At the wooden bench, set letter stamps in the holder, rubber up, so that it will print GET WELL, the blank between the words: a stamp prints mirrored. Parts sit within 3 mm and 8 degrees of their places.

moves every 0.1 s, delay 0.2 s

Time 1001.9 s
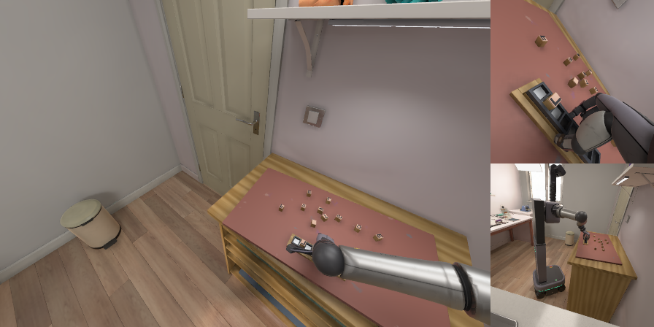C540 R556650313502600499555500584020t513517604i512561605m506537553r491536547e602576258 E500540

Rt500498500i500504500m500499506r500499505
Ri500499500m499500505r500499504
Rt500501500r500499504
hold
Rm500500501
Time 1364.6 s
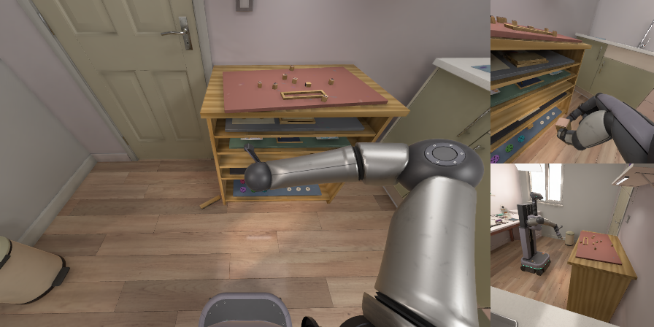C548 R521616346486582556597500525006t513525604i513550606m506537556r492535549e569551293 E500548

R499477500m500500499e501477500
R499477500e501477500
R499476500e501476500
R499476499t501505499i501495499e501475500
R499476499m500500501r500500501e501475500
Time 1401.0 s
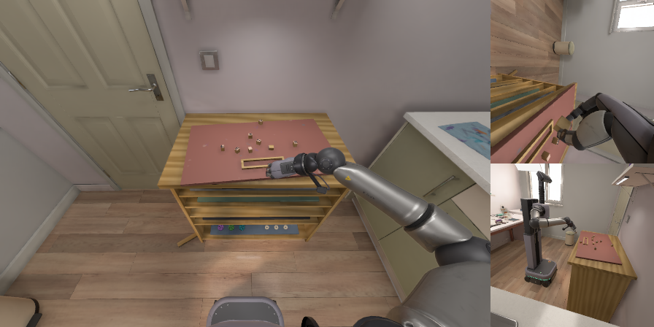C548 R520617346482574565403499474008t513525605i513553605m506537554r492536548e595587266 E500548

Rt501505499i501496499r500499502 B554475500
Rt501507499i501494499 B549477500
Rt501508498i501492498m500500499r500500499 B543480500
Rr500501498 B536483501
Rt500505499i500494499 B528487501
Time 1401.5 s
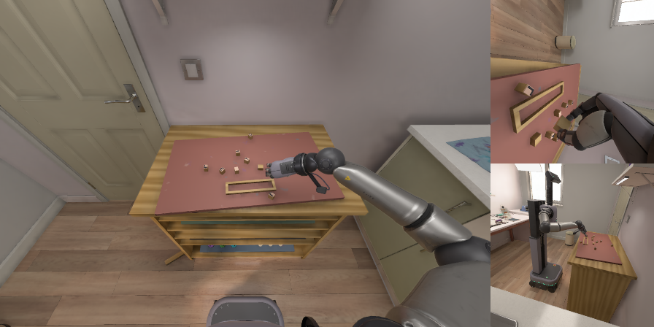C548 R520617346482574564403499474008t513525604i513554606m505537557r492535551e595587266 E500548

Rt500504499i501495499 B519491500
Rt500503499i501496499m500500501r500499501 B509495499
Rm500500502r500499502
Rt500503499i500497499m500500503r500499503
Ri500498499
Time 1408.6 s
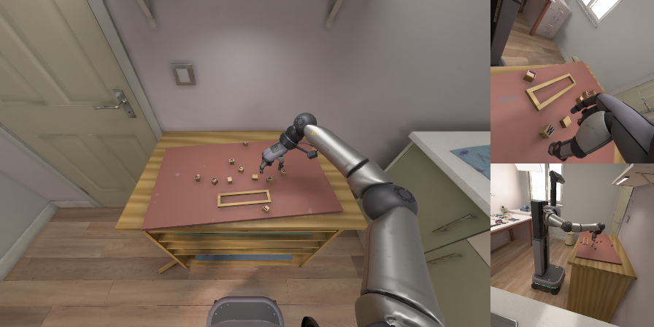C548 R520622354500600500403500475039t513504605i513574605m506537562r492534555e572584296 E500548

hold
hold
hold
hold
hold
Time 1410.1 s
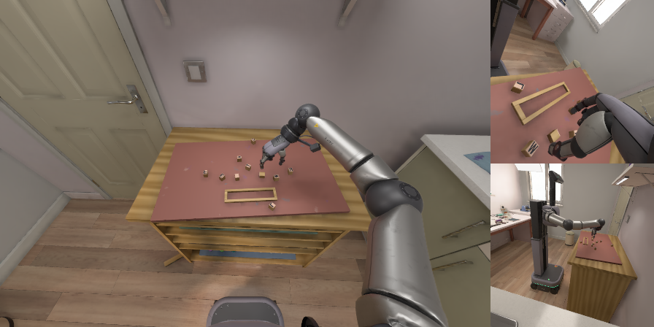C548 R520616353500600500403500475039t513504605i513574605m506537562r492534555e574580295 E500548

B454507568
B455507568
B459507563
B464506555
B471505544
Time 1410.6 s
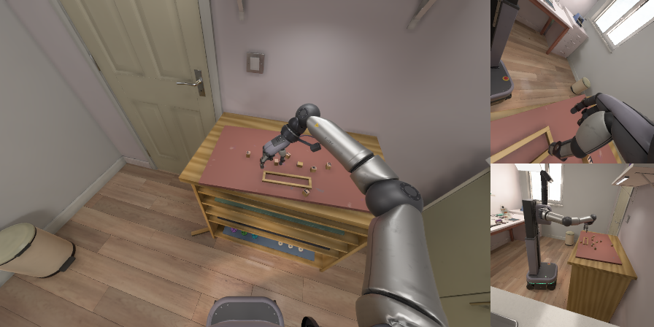C548 R521616354500600500403500475039t513504605i513574605m506537562r492534555e575580297 E500548

B481504529
B492502513
B499500505
B501501506
B501503511
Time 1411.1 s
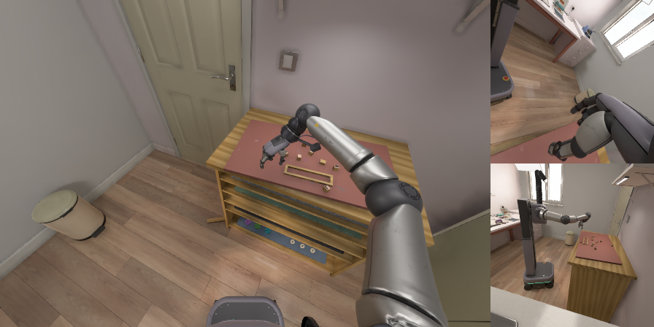C548 R521616354500600500403500475039t513504605i513574605m506537562r492534555e573580297 E500548

B500504517
B500505523
B500506528
B500507533
B500508539
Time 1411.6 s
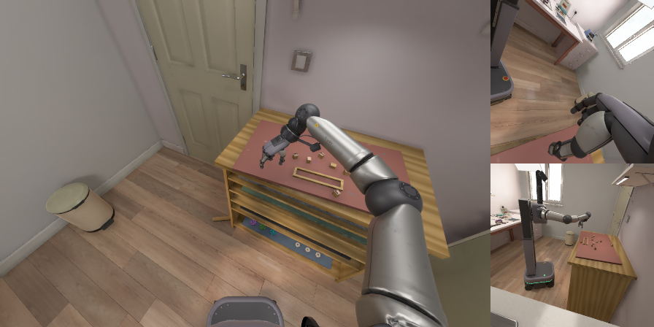C548 R520616354500600500403500475039t513504605i513574605m506537562r492534555e573580295 E500548

B500509544
B501510548
B501512552
B501513556
B500513560
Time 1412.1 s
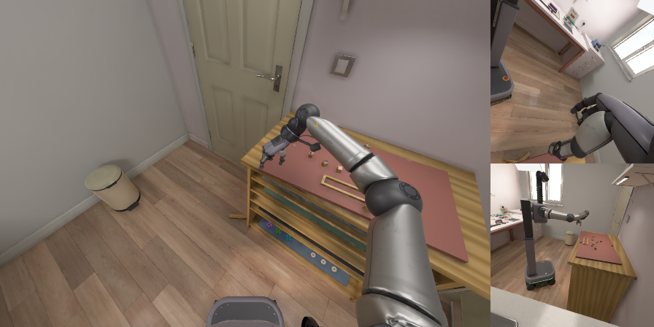C548 R520616354500600500403500475039t513504605i513574605m506537562r492534555e574580294 E500548

B500513564
B500514568
B500515571
B500516573
B501516576
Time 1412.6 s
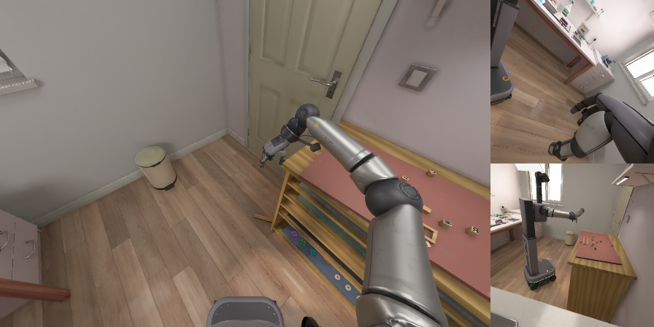C548 R520616354500600500403500475039t513504605i513574605m506537562r492534555e575580294 E500548

B501517578
B500517580
B500517582
B500518583
B500518584
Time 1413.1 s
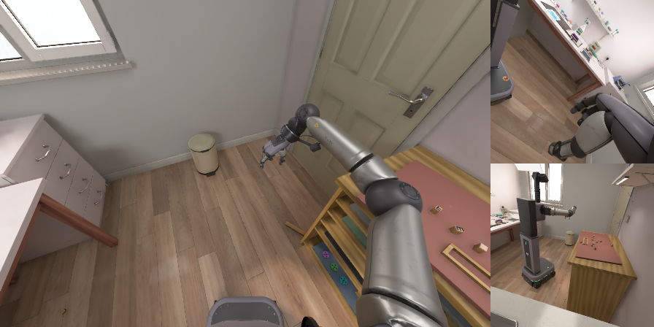C548 R520616354500600500403500475039t513504605i513574605m506537562r492534555e576580293 E500548

B500518585
B501518585
B501518584
B500518583
B500518583
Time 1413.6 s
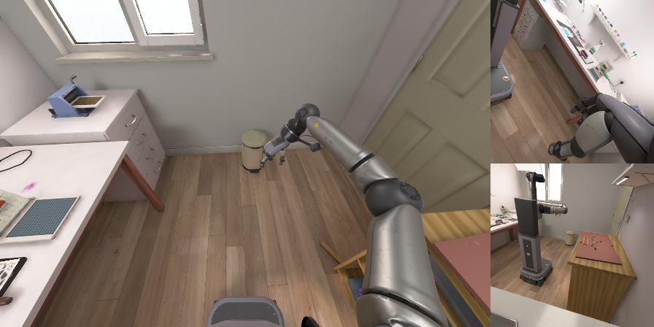C548 R520616354500600500403500475039t513504605i513574605m506537562r492534555e576580293 E500548

B500517582
B500517580
B500517578
B500516576
B500515573
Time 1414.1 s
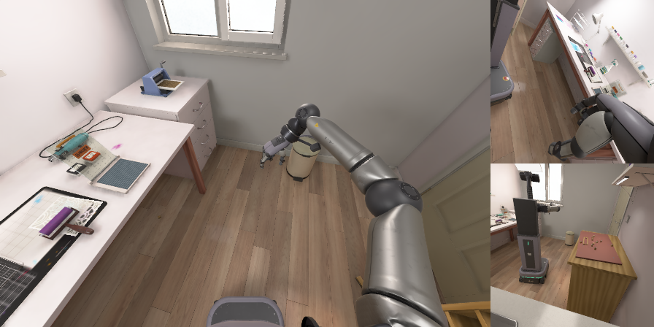C548 R520616354500600500403500475039t513504605i513574605m506537562r492534555e576580293 E500548

B501515570
B501515567
B501514564
B500513560
B500512556
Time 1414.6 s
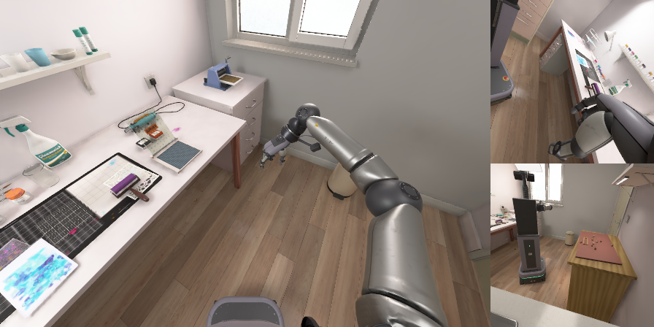C548 R520616354500600500403500475039t513504605i513574605m506537562r492534555e575580294 E500548

B500511551
B501510547
B501509542
B500508538
B500507533
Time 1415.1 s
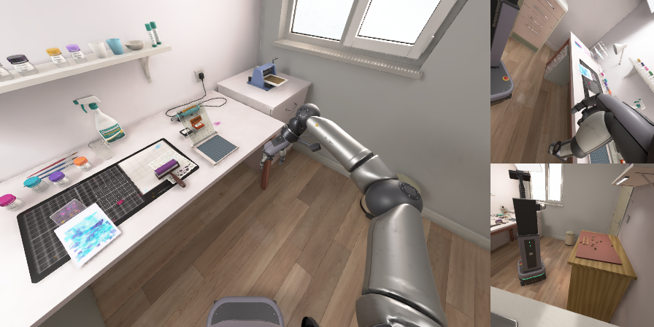C548 R521616354500600500403500475039t513504605i513574605m506537562r492534555e574580295 E500548

B500505527
B500504522
B500504517
B501503511
B501501506
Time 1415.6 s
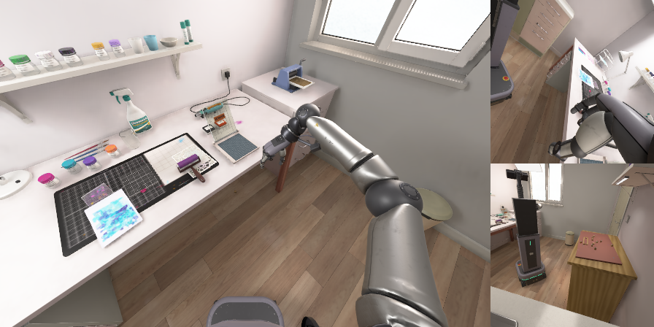C548 R520616354500600500403500475039t513504605i513574605m506537562r492534555e573580295 E500548

hold
hold
hold
hold
hold
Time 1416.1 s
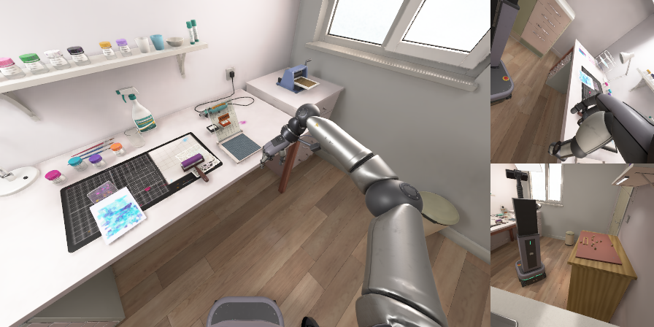C548 R520616354500600500403500475039t513504605i513574605m506537562r492534555e572580296 E500548

R499500500501500499500
R501504501503498497500
R503511505509494493500
R507520510515489487500
R513529516522482480500e498492502
R520534522528474473500e498489502
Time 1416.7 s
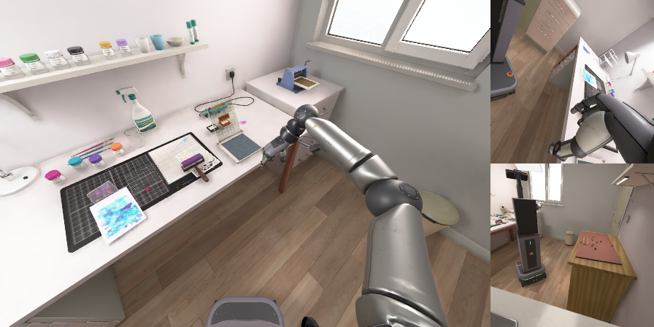C548 R521618355505600506404506472039t513504605i513574605m506537562r492534555e572580296 E500548

R527535528532466467500e498486502
R532532533534456461500e498487501
R534526536534446456500e498485501
R533519537531437451500e498484501
R529512535527430446500e499483500
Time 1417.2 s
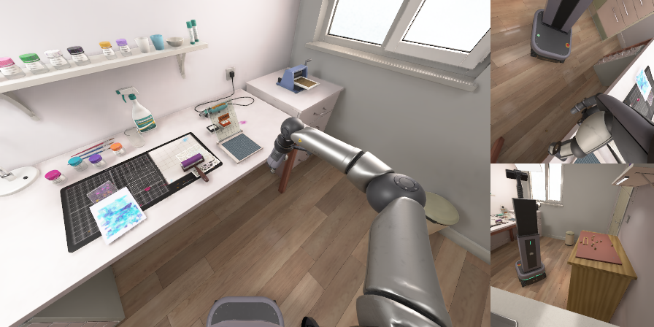C548 R533632368531578554439560448039t513504605i513574605m506537562r492534555e571576297 E500548

R522508530521426443500e498481500
R515508521514423440500e500481498
R509510511508423439500e501481497
R505515499502426440500e501482497
R504520489497431443500e502483496
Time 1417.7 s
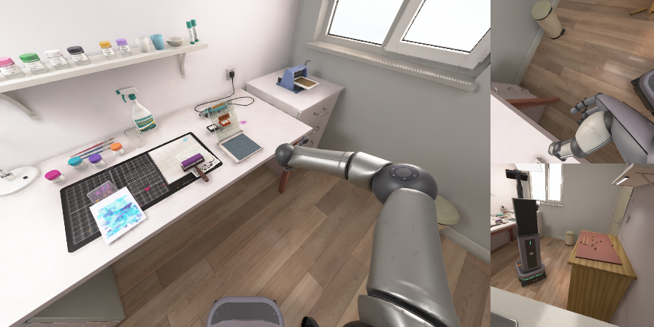C548 R542636382492539592553579470039t513504605i513574605m506537562r492534555e571569297 E500548

R505523480494437447500e502484496
R507524475493445453500
R509523473492453460500
R510520475492463468500
R509515480494474477500
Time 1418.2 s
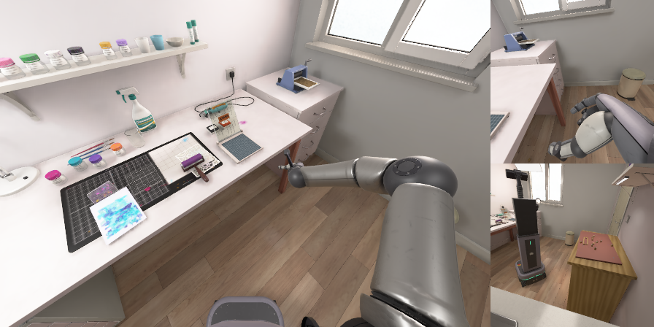C548 R544646376456567560588518545039t513504605i513574605m506537562r492534555e571562295 E500548

R505509487496484486500
hold
hold
hold
hold
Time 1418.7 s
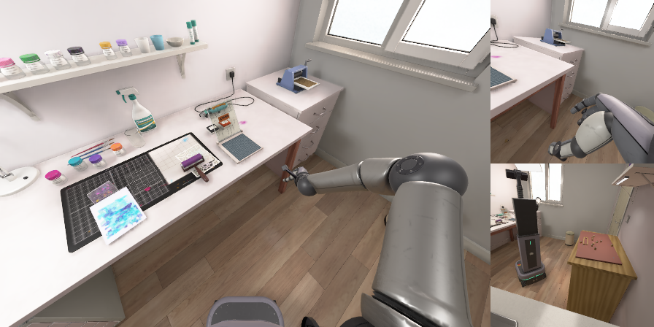C548 R547652369460582541572500569039t513504605i513574605m506537562r492534555e572559294 E500548

R500500499
R500502499e500503500
R500505499e500506500
R499510499e500511500
R499514500e500516500
R499519500e500521500
R499523500e500524500
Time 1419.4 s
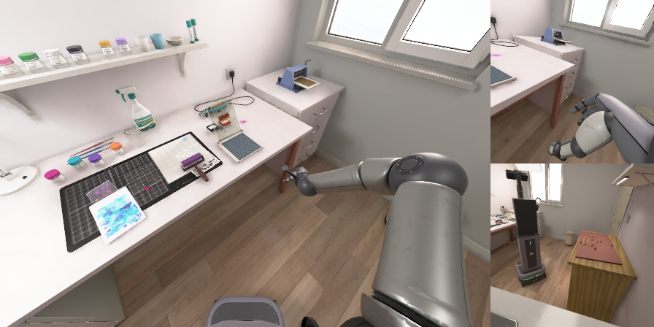C548 R547652369460582541572500569039t513504605i513574605m506537562r492534555e572559294 E500548

R499527499e500528501
R499530499e500530501
R499530499e500530501
R499527500e500528500
R499526500e500528500
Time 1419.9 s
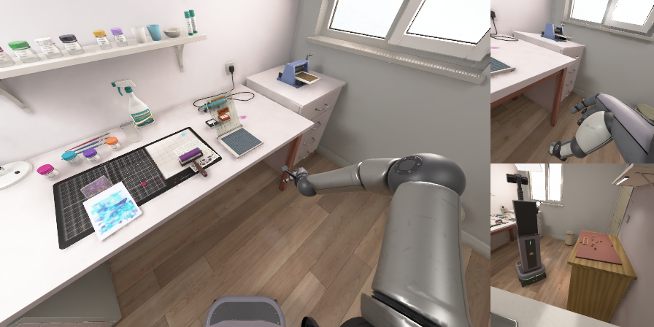C548 R547653369460582541572500569039t513504605i513574605m506537562r492534555e572560294 E500548

R499527500e500529500
R499528499e500529500
R500528499e500529500
R500527499e500528500
R500527499e500528500
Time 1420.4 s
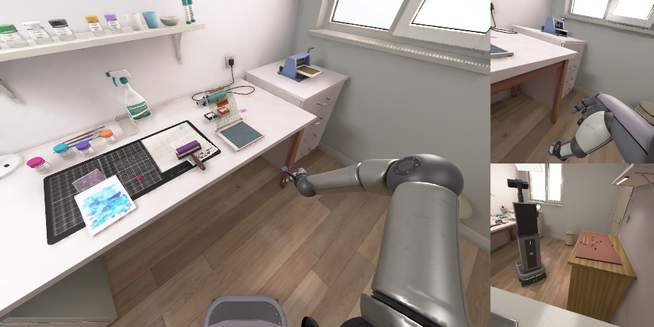C548 R547654369460582541572500569039t513504605i513574605m506537562r492534555e572560295 E500548

R499526500e500528500
R499527500e500528500
R499526500e500527500
R499527499e500528500
R499526499e501527500
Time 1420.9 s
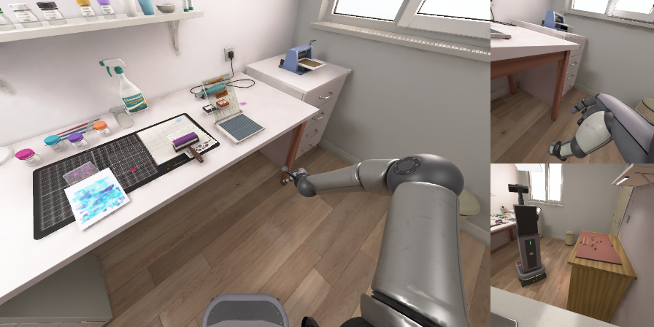C548 R547654369460582541572500569039t513504605i513574605m506537562r492534555e572560295 E500548

R499524499e501525500
R500521500e500522500
R500521500e500522500
R499522499e500523500
R499523499e500524500
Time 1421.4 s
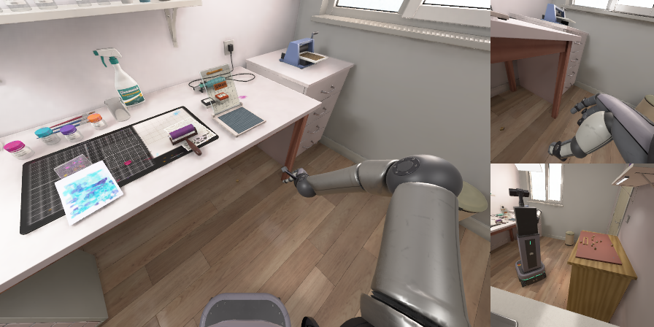C548 R547654369460582541572500569039t513504605i513574605m506537562r492534555e572561295 E500548

R499523499e500524500
R500523500e500524500
R500522500e500523500
R499522500e500523500
R499521499e500523499
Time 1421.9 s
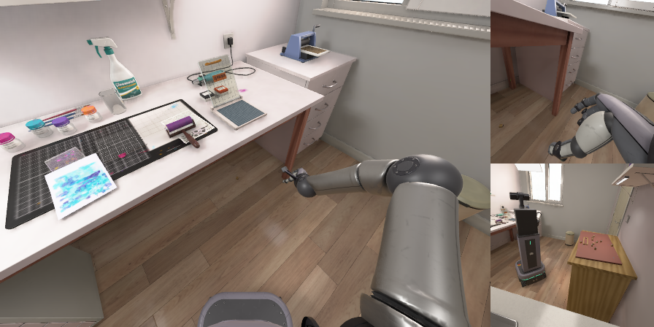C548 R547654369460582541572500569039t513504605i513574605m506537562r492534555e572561295 E500548

R499523499e500525499
R500526499e500527500
R500526500e500527500
R500526500e500527500
R499526500e500527500
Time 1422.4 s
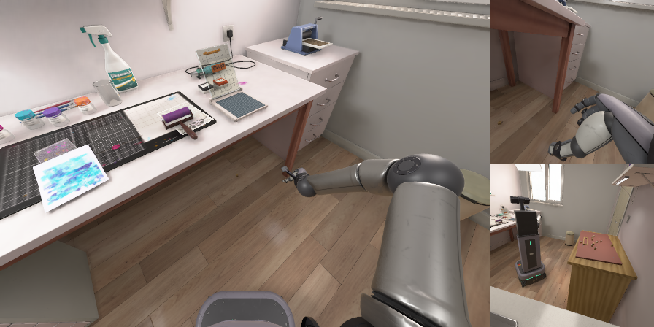C548 R547654369460582541572500569039t513504605i513574605m506537562r492534555e572560295 E500548

R499525499e500526500
R499524499e500525500
R499521499e501523499
R500518500e501520498
R500513500e501516498
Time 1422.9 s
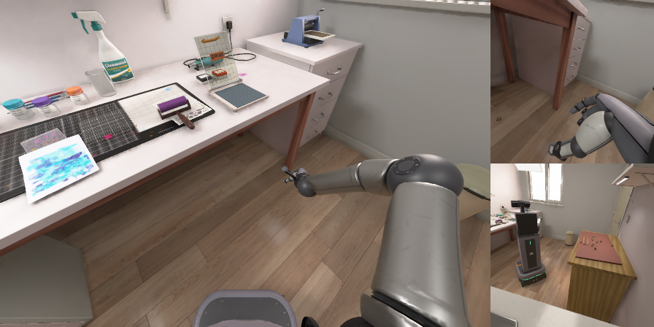C548 R547654369460582541572500569039t513504605i513574605m506537562r492534555e572560295 E500548

R500509500e500510499
hold
hold
hold
hold
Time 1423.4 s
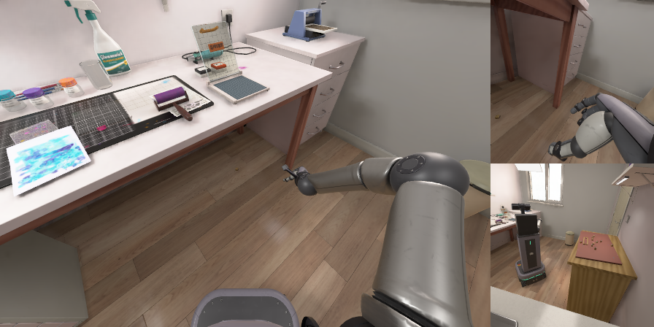C548 R547652369460582541572500569039t513504605i513574605m506537562r492534555e572559294 E500548

R499502499
R499506499e500507500
R499510499e500511500
R500515500e500516500
R500519500e500520500
R500524500e500525500
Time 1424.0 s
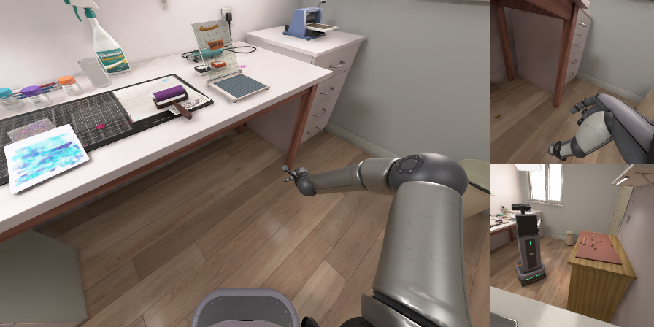C548 R547652369460582541572500569039t513504605i513574605m506537562r492534555e572559294 E500548

R499528499e500529500
R499532499e500532501
R499532499e500533501
R500531500e500532501
R500528500e500529500
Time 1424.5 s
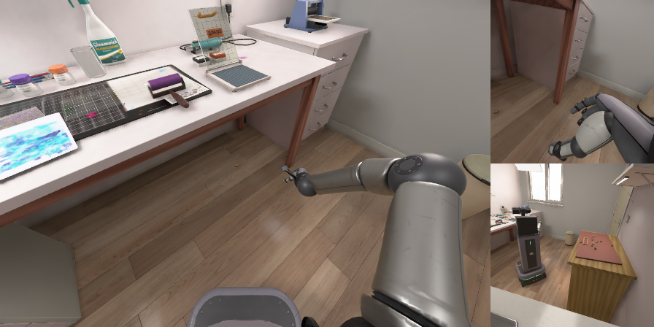C548 R547653369460582541572500569039t513504605i513574605m506537562r492534555e572558294 E500548

R500528500e500529500
R500528500e500529500
R500528500e500529500
R499527500e500529500
R499528500e500529500
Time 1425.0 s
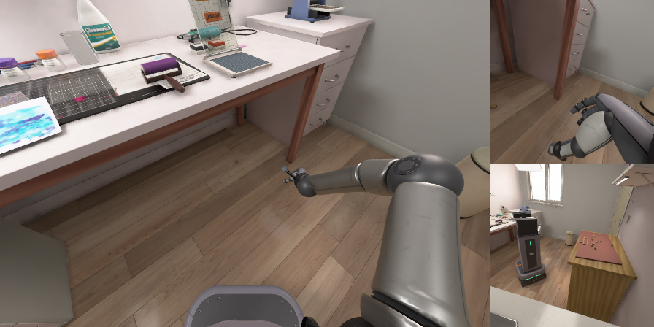C548 R547654369460582541572500569039t513504605i513574605m506537562r492534555e572559295 E500548

R499528500e500529500
R500529500e500530500
R500527499e501528500
R500524499e501525500
R500521499e500522500
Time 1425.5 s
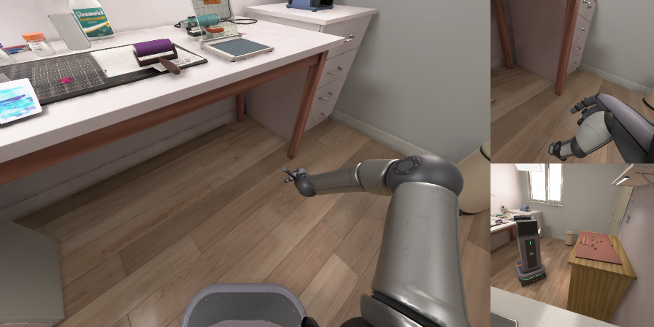C548 R547654369460582541572500569039t513504605i513574605m506537562r492534555e572559295 E500548

R500521500e500523500
R499523500e500524500
R499523500e500525500
R500525500e500526500
R500525500e500526500
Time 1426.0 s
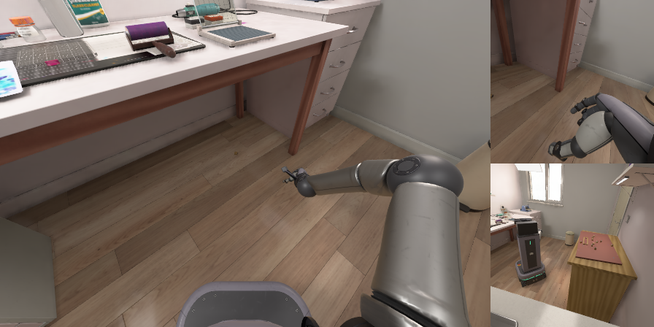C548 R547654369460582541572500569039t513504605i513574605m506537562r492534555e572560295 E500548

R500524500e500525500
R500523500e500524500
R500524500e500524500
R500523499e500524500
R499523499e500524500
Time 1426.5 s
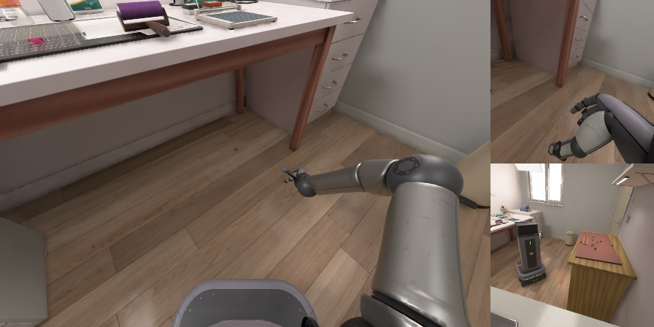C548 R547654369460582541572500569039t513504605i513574605m506537562r492534555e572560295 E500548

R499523499e500524500
R500523500e500524500
R500523500e500525500
R500524500e500525500
R500524500e500525500
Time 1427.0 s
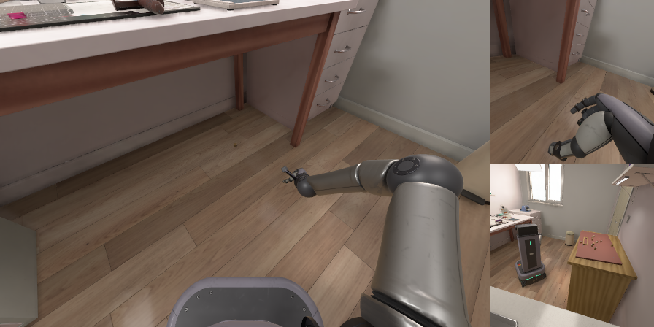C548 R547654369460582541572500569039t513504605i513574605m506537562r492534555e572560295 E500548

R500524500e500525500
R500523500e500524500
R500521500e500522499
R500517500e500519498
R499512500e500513498
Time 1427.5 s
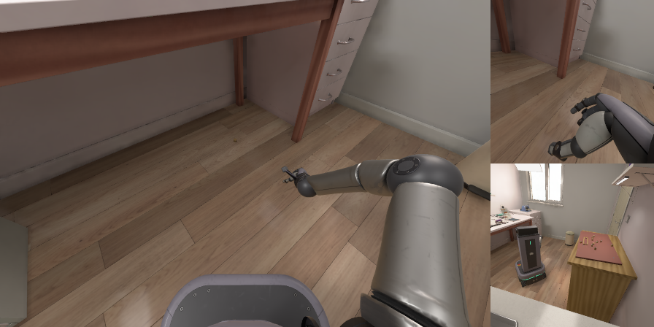C548 R547654369460582541572500569039t513504605i513574605m506537562r492534555e572560295 E500548

R499507500
hold
hold
hold
hold
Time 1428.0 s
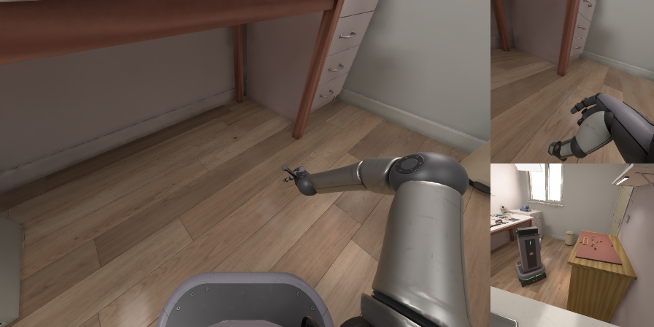C548 R547652369460582541572500569039t513504605i513574605m506537562r492534555e572559294 E500548

B501499501
B505495506
B511488513
B518482521
B523476528
B529471534
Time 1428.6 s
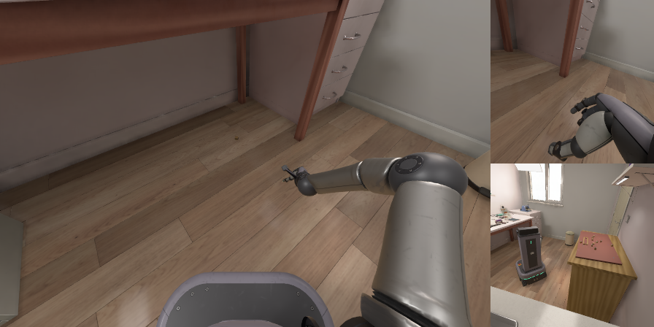C548 R547652369460582541572500569039t513504605i513574605m506537562r492534555e571559293 E500548

B534466540
B538463545
B542459549
B545456553
B547454556
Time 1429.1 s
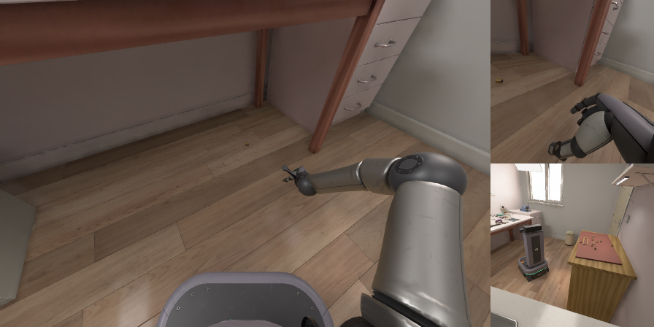C548 R547652369460582541572500569039t513504605i513574605m506537562r492534555e571559291 E500548

B549453557
B550453557
B549453557
B548454556
B546456554
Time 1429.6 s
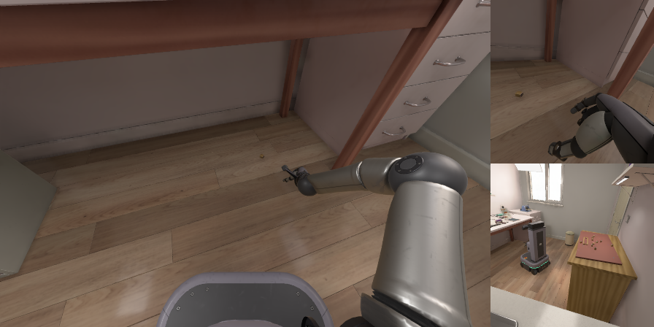C548 R547652369460582541572500569039t513504605i513574605m506537562r492534555e570559290 E500548

B543458551
B540461547
B535465542
B530470536
B525475530
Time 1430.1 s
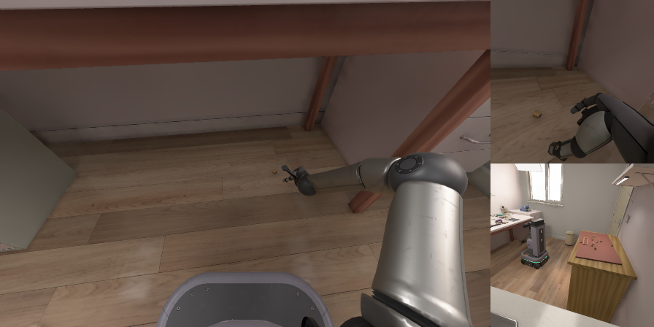C548 R547652369460582541572500569039t513504605i513574605m506537562r492534555e571559291 E500548

B520480523
B513486516
B507493509
hold
hold
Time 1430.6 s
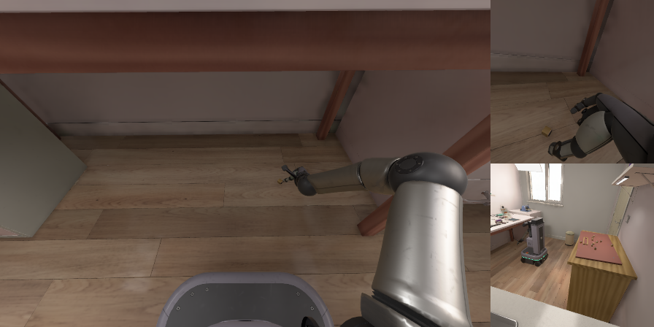C548 R547652369460582541572500569039t513504605i513574605m506537562r492534555e571559294 E500548

hold
hold
R499513509t500502500i500496500
R498527519500501500500
R498545528t500507500i500491500m500500499r500500499
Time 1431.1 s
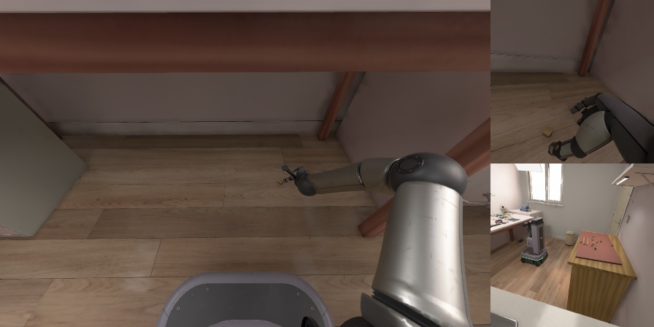C548 R547652369460582541572500569039t513504605i513574605m506537562r492534555e572559294 E500548

R500554532500502500500t499500500i500498500m499500501r500500501
R502554528t499504500i500496500m499500500r499500500
R503545522t499500500i500503500m500500501r500500501
R503529513t500501500
hold
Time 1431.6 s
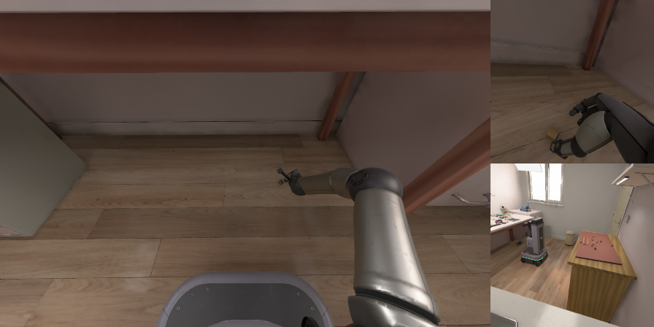C548 R547672380461582541573501568032t512508605i513567605m505537562r491534555e563576301 E500548

hold
hold
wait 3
R501499501
hold
R501498501
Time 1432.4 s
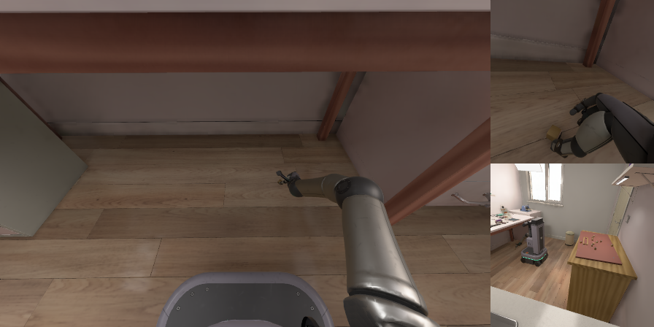C548 R548677383461582542573500568033t512508605i513570605m505537562r492534556e560585302 E500548

hold
hold
hold
R499507502t500504500i500495500
R497515503t500511500i500487500
R495521504t500511500
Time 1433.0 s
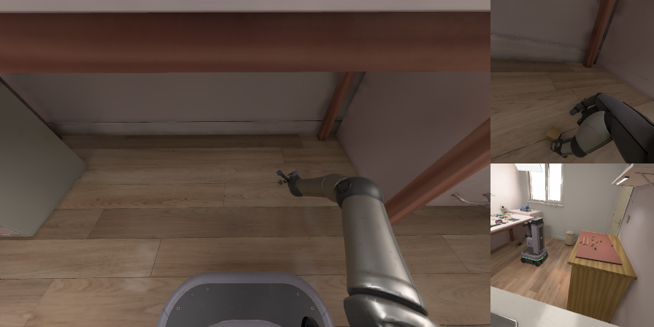C548 R548677383461582542573500568033t512508605i513570605m505537562r492534556e560585302 E500548

R494521505t500511500i500488500
R495518505t500509500i500495500
R496514504t500504500i500495500
R498508502t500502500i500499500
Rt501504499i501495499m500500499r500500499
